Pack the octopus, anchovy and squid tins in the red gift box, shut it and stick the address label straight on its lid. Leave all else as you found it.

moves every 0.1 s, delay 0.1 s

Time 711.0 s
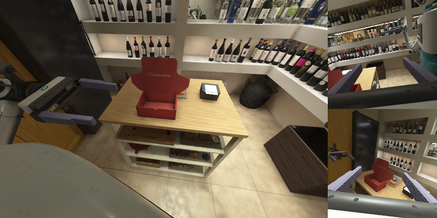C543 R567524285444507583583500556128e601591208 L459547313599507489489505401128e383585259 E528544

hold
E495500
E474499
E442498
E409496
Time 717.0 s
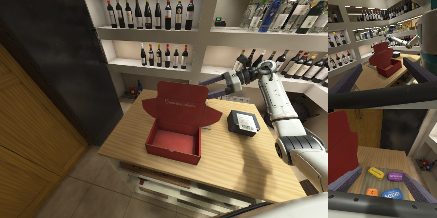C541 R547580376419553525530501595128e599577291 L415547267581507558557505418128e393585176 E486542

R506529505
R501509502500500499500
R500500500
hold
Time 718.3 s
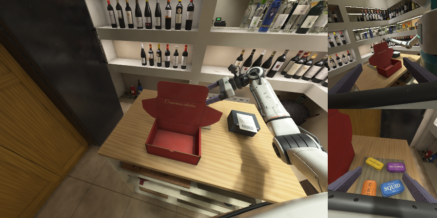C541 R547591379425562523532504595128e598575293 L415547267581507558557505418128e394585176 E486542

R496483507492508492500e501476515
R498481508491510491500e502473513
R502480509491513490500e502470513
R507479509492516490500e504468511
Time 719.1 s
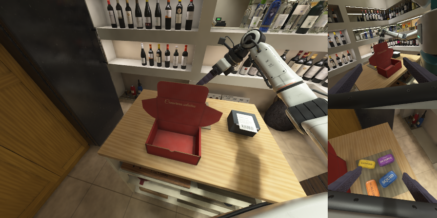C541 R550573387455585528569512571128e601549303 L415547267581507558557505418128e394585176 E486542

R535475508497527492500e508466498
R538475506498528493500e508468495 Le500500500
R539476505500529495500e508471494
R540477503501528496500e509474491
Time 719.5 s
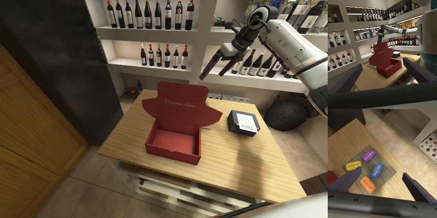C541 R565562390480591537593505537128e604534303 L415547267581507558557505418128e394585176 E486542

R540478501502526497500e509477490
R538480499502524498500e508480490
R534483498503522498500e507485491
R531486497503519499500e507487491
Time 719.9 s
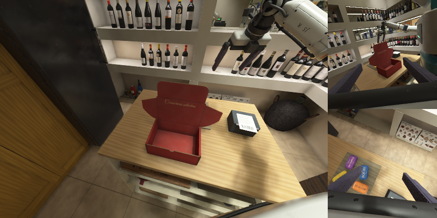C541 R583552390501590543600500497128e608524298 L415547267581507558557505418128e394585176 E486542

R525489497502516500500e505489492
R519491497502512500500e504492494
R513494498501508499500e502495496
R507497499
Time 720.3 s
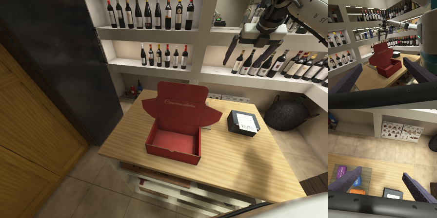C541 R594547389513589545596500472128e610519295 L415547267581507558557505418128e394585176 E486542

R502499500500501500500
hold
hold
hold
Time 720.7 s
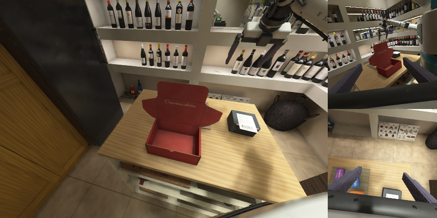C541 R596546388515588544595500468128e610518295 L415547267581507558557505418128e394585176 E486542

B500500503
B500500510
B500500518
R499500500 B500500527
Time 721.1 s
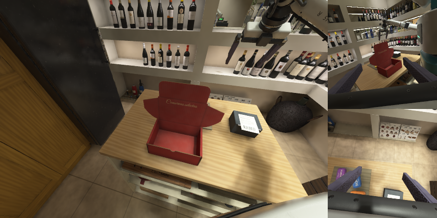C541 R596546388515588544595500468128e611518294 L415547267581507558557505418128e393585177 E486542

R498500500 B500500536
B500500544
R499500501 L499500499 B500500551
B500500557
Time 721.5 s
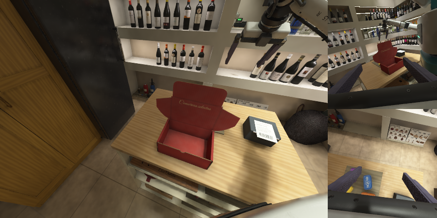C541 R596546388515588544595500468128e612518292 L415547267581507558558505418128e393585178 E486542

R499500500 B500500563
B500500568
B500500573
B500500576
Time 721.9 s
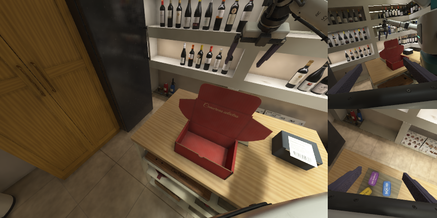C541 R596546389515588544595500468128e612518292 L415547267581507558558505418128e393585179 E486542

B500500578
R500500500 B500500579
B500500579
B500500579
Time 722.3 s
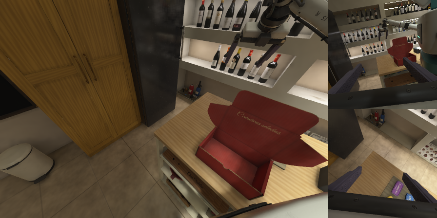C541 R596546389515588544595500468128e612518292 L415547267581507558558505418128e393585179 E486542

B500500577
B500500574
B500500571
L500500500500500500500 B500500567
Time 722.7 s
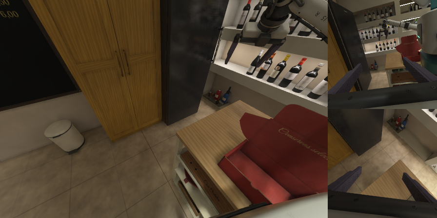C541 R596546389515589544595500468128e612518292 L415547267581507558558505418128e393585179 E486542

B500500561
B500500554
L501500500 B500500548
R501500500 B500500541
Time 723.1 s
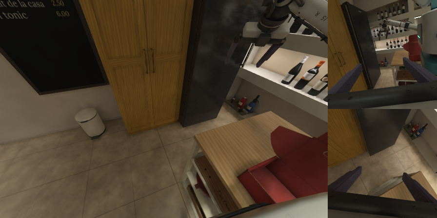C541 R596546389515588544595500468128e611518293 L415547267581507558558505419128e393585178 E486542

B500500533
R501500500 B500500524
R501500499 B500500515
R502500499 L501500501 B499500507
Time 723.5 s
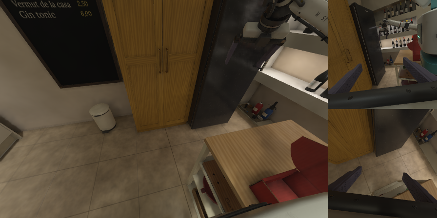C541 R596546389515588544595500468128e611518294 L415547267581507558558505419128e394585176 E486542

B493500501
B479500499
B464500500
B454500500
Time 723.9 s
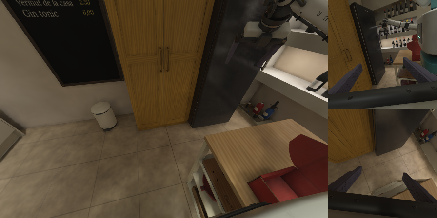C542 R596547388515589544595500468128e610518296 L415547267581507558558505418128e393585177 E486542

B454500500
B462500500
B477500500
B492500498
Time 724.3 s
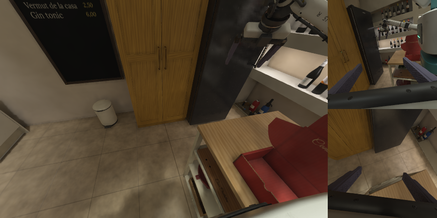C541 R596546388515588545595500468128e610518297 L415547267581507558558506419128e393585178 E486542

B501500491
B503500480
R502500499 B501500468
L501499500 B500500457
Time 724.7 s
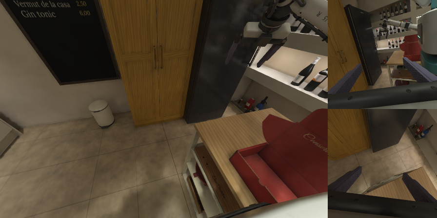C541 R596546388515588544595500468128e610518296 L415547267581507558558505418128e394585174 E486542

B499500447
B499500440
R501500500 B500500433
B500500428
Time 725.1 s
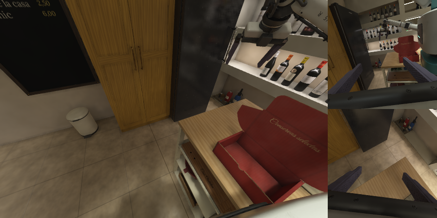C541 R597546388515588544595500468128e609518297 L415547267581507558558505418128e395585173 E486542

B500500426
B500500425
R500500499 L500500500500500500500 B500500426
B500500429
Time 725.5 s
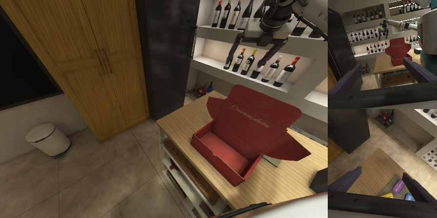C541 R597546388515588544595500468128e608518297 L415547267581507558557505418128e395585173 E486542

B500500434
B500500440
B500500448
R499500501 B500500458
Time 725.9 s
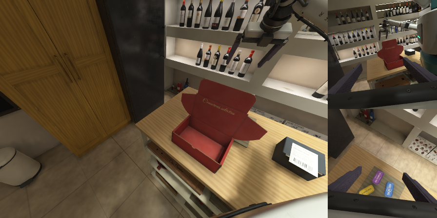C541 R597546388515588544595500468128e609518296 L415547267582507557557505418128e394585174 E486542

B500500469
L499500499 B500500480
R499500500
R498500500
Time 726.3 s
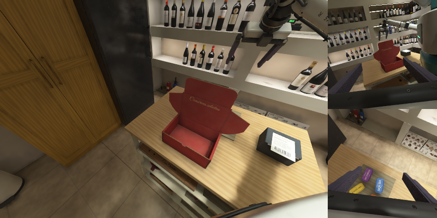C541 R597546388515588544595500468128e610518295 L415547267582507558557505418128e393585176 E486542

hold
hold
hold
R500520495503500498500
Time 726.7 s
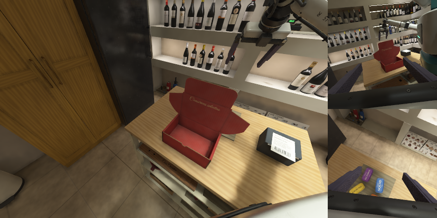C541 R596546388515588544595500468128e610518295 L415547267581507558557505418128e393585176 E486542

R499541489507500497500
R499549485507500498500
R498548484504500499492
R496548485
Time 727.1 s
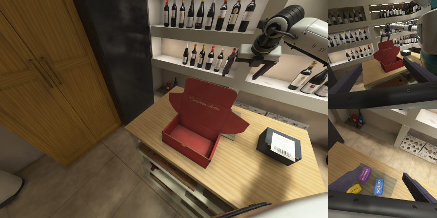C541 R596563383518584552595499468128e619526287 L415547267581507558557505418128e393585176 E486542

R496549485500500500475
R497549483498500501500
R497549482495499502466
R497549485494499503500
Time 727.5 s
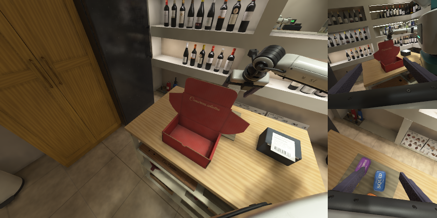C541 R594585376518584550595499468096e624533281 L415547267581507558557505418128e393585176 E486542

R498546489494500503500
R500528494496500502500
R500509498
hold
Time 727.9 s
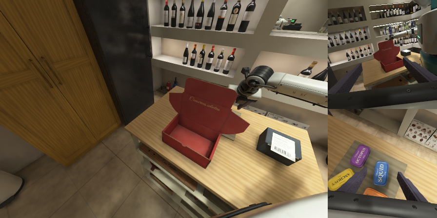C541 R593601372515588545595500468094e625536279 L415547267581507558557505418128e393585176 E486542

hold
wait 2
R499499501e499496501 Le500500500
hold
hold
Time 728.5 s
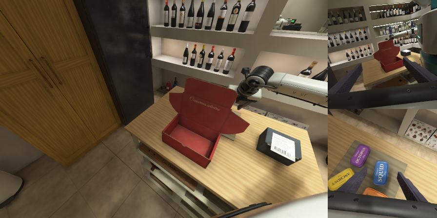C541 R593601372515588545595500468094e625535279 L415547267581507558557505418128e393585176 E486542

hold
hold
R502514505
R503529510
